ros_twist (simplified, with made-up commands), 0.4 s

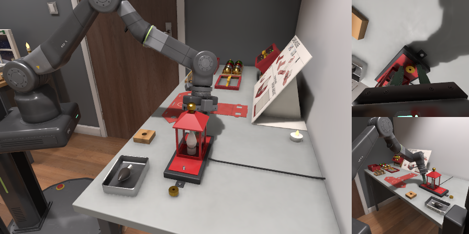R 659 -263 43, -13 -28 -95, 91 35 -23, 35. Base. Camera 520 -906 451, 9 88 -47, 99 -12 -4

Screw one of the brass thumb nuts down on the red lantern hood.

twist: {linear: {x: 0.000, y: 0.000, z: 0.000}, angular: {x: 0.08, y: 0.18, z: 0.62}}
gripper: {position: 0.020}
cmd_vel: {linear: {x: 0.000, y: 0.000}, angular: {z: 0.000}}
